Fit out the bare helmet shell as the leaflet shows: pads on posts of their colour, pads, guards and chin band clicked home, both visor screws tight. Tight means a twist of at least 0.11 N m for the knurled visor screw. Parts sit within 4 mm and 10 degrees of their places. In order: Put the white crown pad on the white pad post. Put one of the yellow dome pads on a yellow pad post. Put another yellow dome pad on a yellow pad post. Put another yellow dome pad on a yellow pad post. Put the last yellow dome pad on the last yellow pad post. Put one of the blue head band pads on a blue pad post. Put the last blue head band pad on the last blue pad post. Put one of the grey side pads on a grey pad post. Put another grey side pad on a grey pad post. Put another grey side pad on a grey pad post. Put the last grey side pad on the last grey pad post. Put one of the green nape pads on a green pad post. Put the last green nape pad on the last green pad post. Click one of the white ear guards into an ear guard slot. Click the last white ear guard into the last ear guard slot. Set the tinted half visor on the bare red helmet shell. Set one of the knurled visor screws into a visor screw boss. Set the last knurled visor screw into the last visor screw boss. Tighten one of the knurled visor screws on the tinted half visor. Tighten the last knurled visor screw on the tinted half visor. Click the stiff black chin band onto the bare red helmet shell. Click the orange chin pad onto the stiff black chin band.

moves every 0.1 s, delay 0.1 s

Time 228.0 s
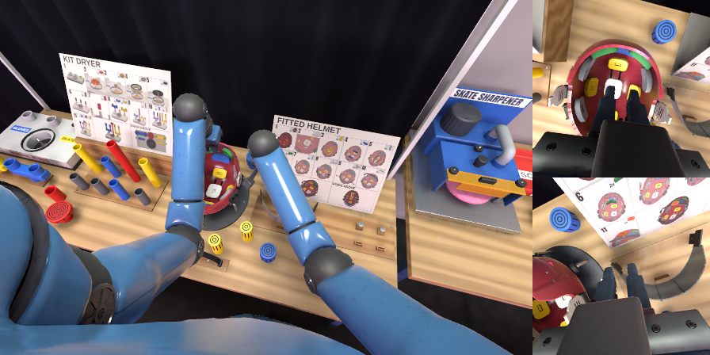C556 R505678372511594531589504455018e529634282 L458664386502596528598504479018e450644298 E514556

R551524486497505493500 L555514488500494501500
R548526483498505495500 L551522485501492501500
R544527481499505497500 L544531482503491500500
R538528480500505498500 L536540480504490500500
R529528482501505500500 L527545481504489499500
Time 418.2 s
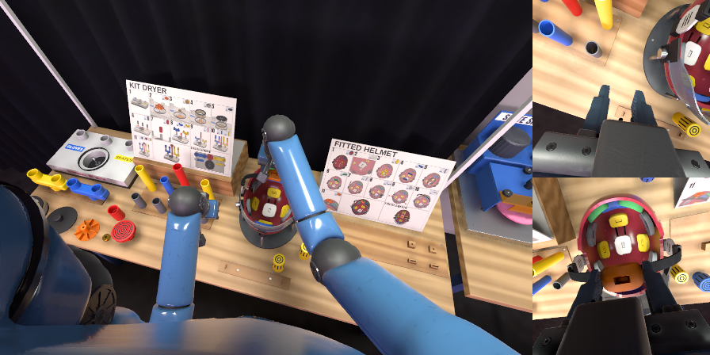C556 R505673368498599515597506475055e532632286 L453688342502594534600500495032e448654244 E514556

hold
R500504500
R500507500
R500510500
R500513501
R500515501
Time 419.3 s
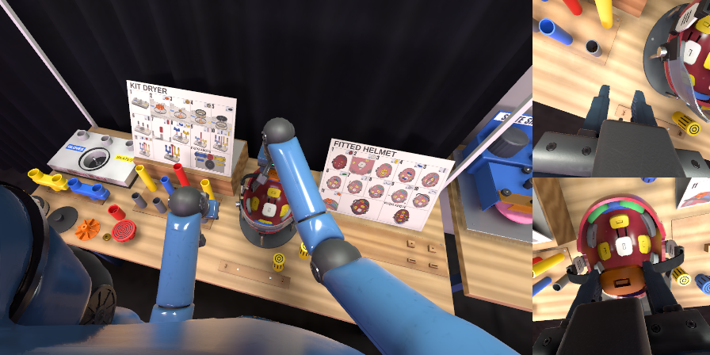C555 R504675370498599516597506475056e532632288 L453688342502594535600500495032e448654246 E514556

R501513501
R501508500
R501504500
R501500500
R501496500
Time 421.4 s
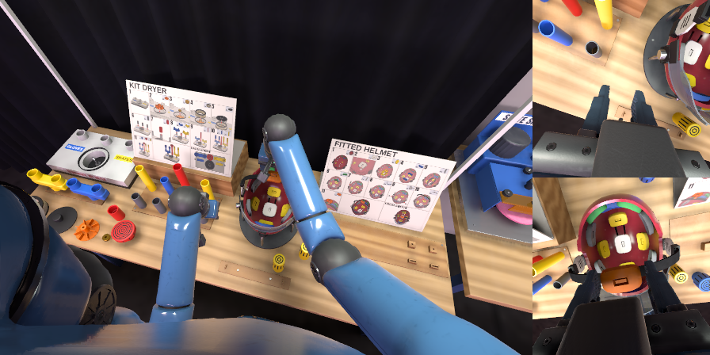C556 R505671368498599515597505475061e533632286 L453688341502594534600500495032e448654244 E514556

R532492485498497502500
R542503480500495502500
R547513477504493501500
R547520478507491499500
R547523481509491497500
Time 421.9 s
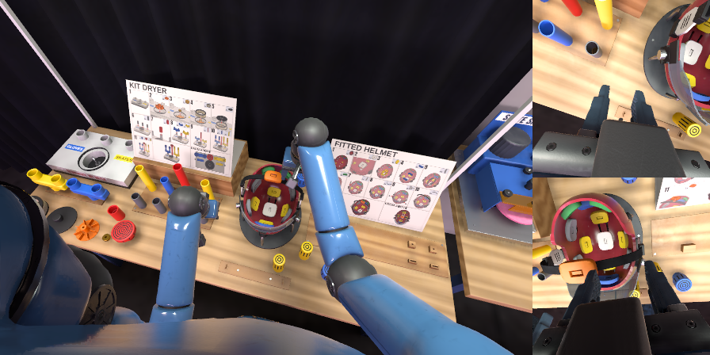C556 R523669360494599516598508482061e542640277 L453688341502594534600500495032e448654244 E514556

R546525483510493495500
R544526485509496495500
R540524485506498496500
R536522485504499496500
R529517486503499497500
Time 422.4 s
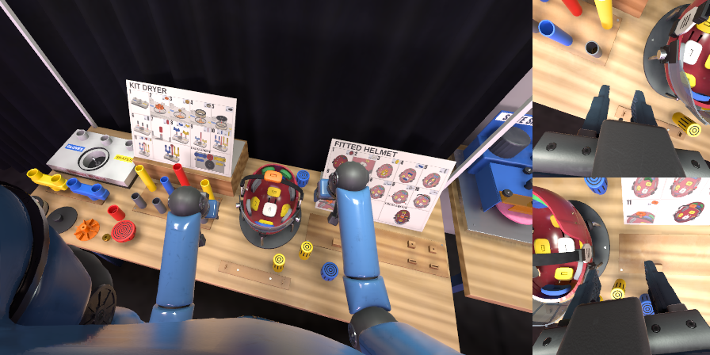C556 R548683350498595531600503495061e552651256 L453688342502594534600500495032e448654244 E514556

R522511487502499498500
R512505492
hold
hold
hold
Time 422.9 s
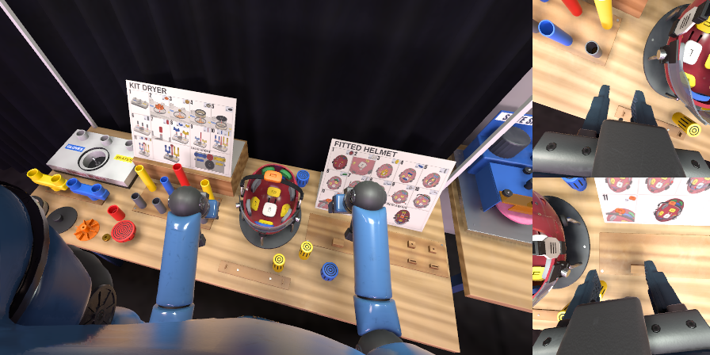C556 R558688345501594534600500496061e554653248 L453688342502594534600500495032e448654244 E514556

hold
hold
hold
hold
hold
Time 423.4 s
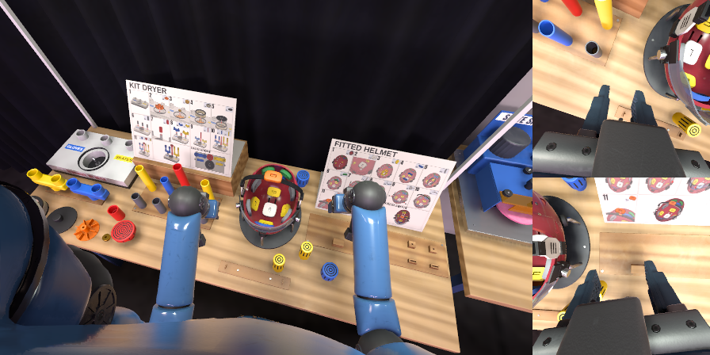C556 R558688345501594534600500496061e554653248 L453688341502594534600500495032e448654244 E514556

hold
hold
hold
hold
hold
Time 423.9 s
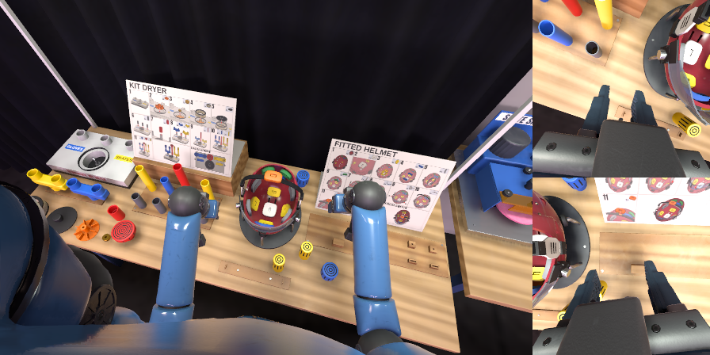C556 R558688345501594534600500496061e554653248 L453688341502594534600500495032e448654244 E514556

done
